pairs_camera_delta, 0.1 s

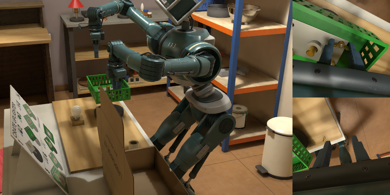R -258 -224 1920, -1 92 39, -15 -39 91, 44. L -132 -24 1684, 0 92 40, 49 35 -80, 31. Base. Camera 1522, 0 -92 -39

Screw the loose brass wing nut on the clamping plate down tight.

R: position x=+0 y=+0 z=+0 | L: position x=+0 y=+0 z=+0 rotation rx=+0.0 ry=+0.4 rz=+0.2 grip=+13 | base forward=+0 left=+0 turn_left=+0.0
